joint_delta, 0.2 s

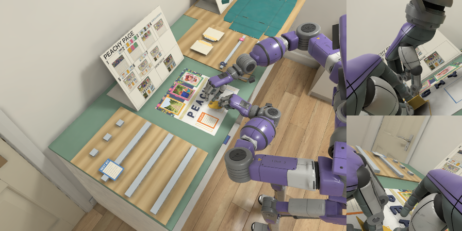R joints 112 59 -98 105 90 -13 2, 565 -103 37, 17 42 -89, 70 58 41, 10, tips 15 29 124, 16 64 125, 6 43 75, -10 40 66. L joints 98 10 -105 113 -19 -101 98, 505 -97 32, 70 -7 -71, -70 9 -70, 0, tips 15 -40 125, 24 -53 126, 7 -53 126, -10 -41 61. Torso joints 363. Base. Camera 427 630 947, 23 -52 -82, -91 -41 0

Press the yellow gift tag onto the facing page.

R496491486492484517510501t500500500i500499500m500500500r499500500 L495499497495496501503500t501494498i499503500m500503498r500500499 B500500500
